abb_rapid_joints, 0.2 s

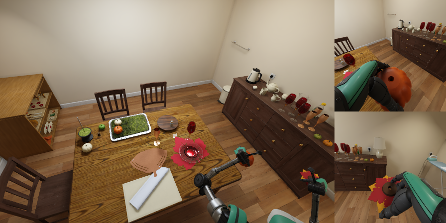R joints 53 13 -20 105 -13 -105 74, 610 -208 403, 55 13 -83, 49 -85 19, 61, tips 14 -5 124, 15 97 126, 6 45 63, -10 43 56, -22 42 51. L joints 54 43 -16 119 46 -102 75, 520 217 431, 27 -46 -84, -86 -51 0, 96, tips 15 19 119, 21 -107 124, 4 -108 125, -13 -105 122, -27 -100 105. Torso joints 295. Base. Camera -316 431 1414, 64 36 -68, 53 -85 5
T_ROB_R: MoveAbsJ [52.9,12.5,-20.3,105.3,-13.0,-104.9,74.2], vmax, fine, tool0;
T_ROB_R: g_MoveTo 60.8;
T_ROB_R: Set_thumb [13.8,-4.9,124.4];
T_ROB_R: Set_index [15.4,96.9,125.8];
T_ROB_R: Set_middle [6.4,45.0,63.0];
T_ROB_R: Set_ring [-10.4,43.0,55.7];
T_ROB_R: Set_little [-22.0,41.8,50.6];
T_ROB_L: MoveAbsJ [54.4,42.7,-15.6,119.1,46.4,-102.1,75.4], vmax, fine, tool0;
T_ROB_L: g_MoveTo 96.0;
T_ROB_L: Set_thumb [14.7,19.3,119.3];
T_ROB_L: Set_index [21.0,-107.3,123.6];
T_ROB_L: Set_middle [4.0,-107.7,125.0];
T_ROB_L: Set_ring [-12.9,-104.9,122.5];
T_ROB_L: Set_little [-27.4,-99.5,104.9];
Set_torso [295.4];
Set_base [0.0,0.0,0.0];

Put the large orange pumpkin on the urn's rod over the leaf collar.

T_ROB_R: MoveAbsJ [52.9,12.5,-20.3,105.1,-12.9,-104.7,74.2], vmax, fine, tool0;
T_ROB_R: g_MoveTo 45.9;
T_ROB_R: Set_thumb [14.7,4.4,126.3];
T_ROB_R: Set_index [14.8,87.3,127.2];
T_ROB_R: Set_middle [6.4,44.5,63.2];
T_ROB_R: Set_ring [-10.2,42.5,55.8];
T_ROB_R: Set_little [-21.6,41.8,50.5];
T_ROB_L: MoveAbsJ [54.6,42.6,-15.8,118.9,46.3,-102.1,75.4], vmax, fine, tool0;
T_ROB_L: Set_thumb [13.6,10.3,121.4];
T_ROB_L: Set_index [19.5,-101.9,125.3];
T_ROB_L: Set_middle [4.9,-101.0,125.9];
T_ROB_L: Set_ring [-11.8,-100.0,123.5];
T_ROB_L: Set_little [-27.8,-100.6,103.6];
Set_base [36.3,-33.2,2.0];
